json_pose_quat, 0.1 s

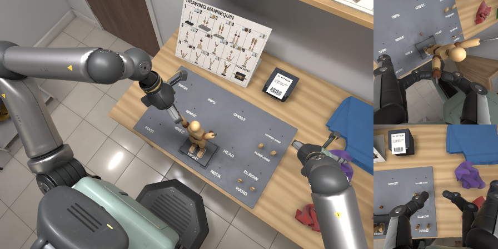R 591 -355 263, 50 0 -86, -1 -100 0, 28, tips 0 -24 145, 23 102 129, 0 22 146, -23 101 131. L 432 64 371, 1 -37 -93, -49 -81 32, 14, tips 0 18 129, 23 -92 138, 0 -13 130, -23 -92 138. Base. Camera 258 -161 1049, 22 25 -94, 55 -83 -9
{"right": {"position": [0.591, -0.355, 0.263], "rotation": [0.001, 0.966, -0.006, 0.260], "gripper": 0.028, "thumb": [0.000, -0.024, 0.145], "index": [0.023, 0.102, 0.129], "middle": [0.000, 0.022, 0.146], "ring": [-0.023, 0.101, 0.131]}, "left": {"position": [0.432, 0.064, 0.371], "rotation": [0.180, 0.950, -0.248, 0.055], "gripper": 0.014, "thumb": [0.000, 0.018, 0.129], "index": [0.023, -0.092, 0.138], "middle": [0.000, -0.013, 0.130], "ring": [-0.023, -0.092, 0.138]}, "base": [0.000, 0.000, 0.000]}

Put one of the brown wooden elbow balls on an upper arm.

{"right": {"ring": [-0.023, 0.103, 0.129]}, "left": {"position": [0.432, 0.060, 0.362], "rotation": [0.181, 0.950, -0.248, 0.056], "gripper": 0.000, "thumb": [0.000, 0.015, 0.128], "index": [0.023, -0.093, 0.137], "middle": [0.000, -0.008, 0.128], "ring": [-0.023, -0.093, 0.137]}}
